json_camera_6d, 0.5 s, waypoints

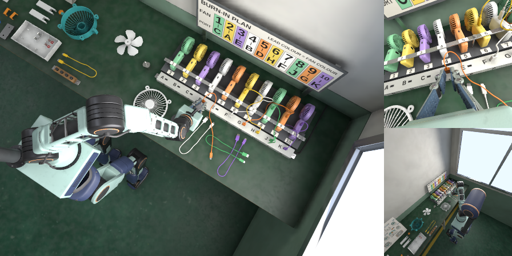R 43 -111 1210, 38 -45 81, 85 52 -11, 15. Base. Camera 1232, -1 -20 -98
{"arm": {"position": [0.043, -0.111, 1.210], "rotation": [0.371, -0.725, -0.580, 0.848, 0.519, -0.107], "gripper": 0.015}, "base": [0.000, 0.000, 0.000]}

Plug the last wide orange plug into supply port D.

{"arm": {"position": [0.044, -0.112, 1.211], "rotation": [0.359, -0.718, -0.596, 0.850, 0.515, -0.108], "gripper": 0.000}, "base": [0.000, 0.000, 0.000]}
